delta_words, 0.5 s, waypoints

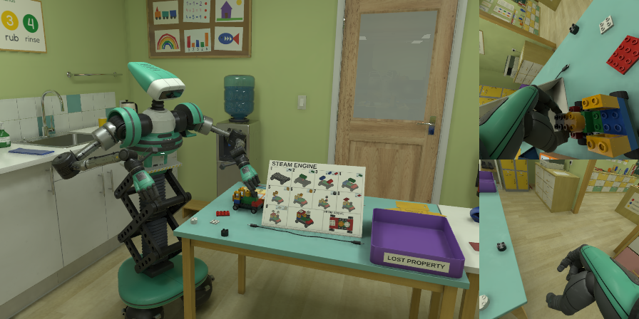R -325 503 1394, 38 91 17, 39 1 -92, 27, tips 15 18 124, 15 76 125, 6 44 74, -10 40 66, -22 39 59. L 73 567 1679, 44 90 1, -5 2 100, 14, tips 14 -26 124, 15 -67 125, 6 -45 63, -10 -43 56, -22 -42 51. Base. Camera 655, 0 23 97, 100 -1 0

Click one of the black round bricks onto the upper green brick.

R right 0 close 1t500500500i500499500m500500500r500500500l501500500 L left 1 tipaway 1 tipright 1 close 13t503473491i505525491m500500500r500500500l500500500 B500500500
